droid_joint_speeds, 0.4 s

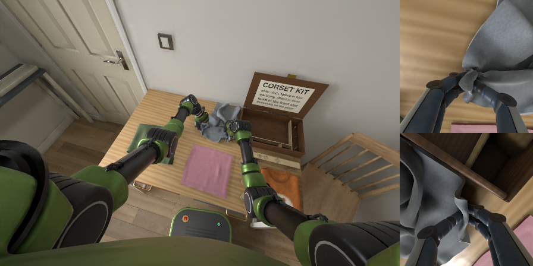R joints -11 15 77 15 -53 156, 616 -97 819, 2 1 -100, -87 -49 -3, 2, tips 0 -13 146, 12 5 148, -12 6 148. L joints -7 41 35 42 -79 81, 666 77 819, 0 -2 -100, -11 -99 2, 0, tips 0 13 144, 12 -3 146, -12 -3 147. Torso joints 678. Base. Head 8 58. Camera 101 10 1669, 52 7 -85, 14 -99 0

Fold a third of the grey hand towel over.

[0.00, 0.00, 0.01, 0.00, 0.00, 0.00, 1.00, 0.000, 0.044, -0.029, 0.000, -0.036, -0.022, 0.000, -0.034, -0.022, 0.00, -0.01, 0.02, 0.00, -0.01, 0.01, 1.00, 0.000, 0.000, 0.000, 0.000, 0.000, 0.000, 0.000, 0.000, 0.000, 0.000, 0.000, 0.000, 0.000, 0.00, 0.00]
